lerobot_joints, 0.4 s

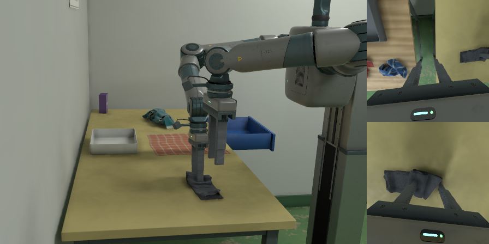R joints 85 4 -118 92 -97 54 -90, 527 98 146, 0 15 -99, 2 -99 -15, 74. L joints 114 66 -121 100 97 -80 36, 563 484 358, 0 0 -100, 10 -100 0, 44. Torso joints 791. Base. Camera 827 1478 708, -17 -96 -24, -99 16 4
{"right_j1.pos": 85.4, "right_j2.pos": 4.0, "right_j3.pos": -117.6, "right_j4.pos": 92.4, "right_j5.pos": -97.0, "right_j6.pos": 53.6, "right_j7.pos": -89.5, "right_grip.pos": 58, "left_j1.pos": 113.6, "left_j2.pos": 66.5, "left_j3.pos": -120.9, "left_j4.pos": 100.2, "left_j5.pos": 97.3, "left_j6.pos": -79.8, "left_j7.pos": 36.0, "left_grip.pos": 34, "t1.pos": 791.4, "forward.pos": 0.0, "left.pos": 0.0, "turn_left.pos": 0.0}

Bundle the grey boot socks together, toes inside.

{"right_j1.pos": 85.0, "right_j2.pos": 2.0, "right_j3.pos": -117.3, "right_j4.pos": 90.4, "right_j5.pos": -96.1, "right_j6.pos": 54.5, "right_j7.pos": -89.8, "right_grip.pos": 25, "left_j1.pos": 113.6, "left_j2.pos": 66.4, "left_j3.pos": -120.9, "left_j4.pos": 100.0, "left_j5.pos": 97.4, "left_j6.pos": -79.8, "left_j7.pos": 36.0, "left_grip.pos": 34, "t1.pos": 791.0, "forward.pos": 0.0, "left.pos": -0.1, "turn_left.pos": 0.0}
